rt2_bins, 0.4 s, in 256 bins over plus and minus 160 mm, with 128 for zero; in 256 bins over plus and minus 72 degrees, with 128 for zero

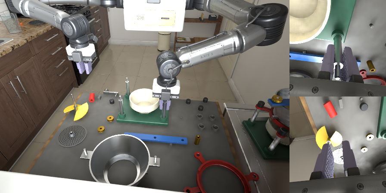R 390 -258 198, 0 0 -100, 0 100 0, 19. L 474 80 110, 0 0 -100, 0 100 0, 15. Base. Camera 1001 64 549, -79 -9 -61, -12 99 0

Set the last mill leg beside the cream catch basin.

0 128 128 128 128 128 128 204 128 128 124 128 128 128 255 128 128 128
